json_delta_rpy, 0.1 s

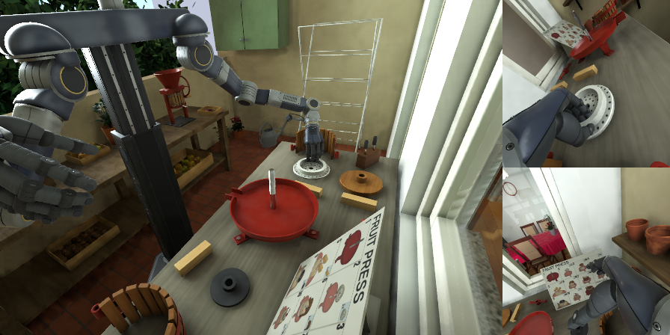R 503 -290 424, 28 73 -62, 94 -35 1, 96, tips 15 -12 123, 21 106 124, 4 106 125, -13 107 122, -28 104 102. L 397 485 27, 12 -15 -98, -57 80 -19, 6, tips 16 -34 122, 21 -54 125, 4 -54 125, -12 -63 121, -28 -51 109. Base. Camera 841 -332 563, -60 60 -53, 74 66 -8

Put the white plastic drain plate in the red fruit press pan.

{"left": {"grip": 0.00, "ring": {"ring_x": 0.0, "ring_y": 0.9, "ring_z": 0.5}}}
